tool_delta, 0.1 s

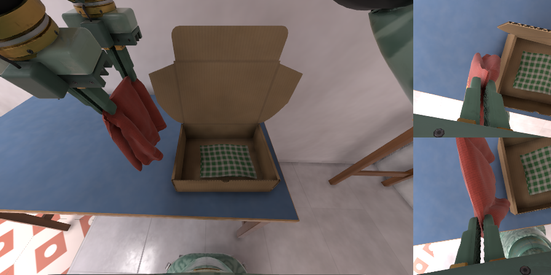R -189 155 212, 0 95 31, 100 0 0, 6. L -193 155 342, 0 100 8, 100 0 1, 6. Base. Head 0 49. Camera 1292, 0 75 66, 100 0 0

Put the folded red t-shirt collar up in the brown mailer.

R499499500500500500498 L500499500500500500498 B497457501
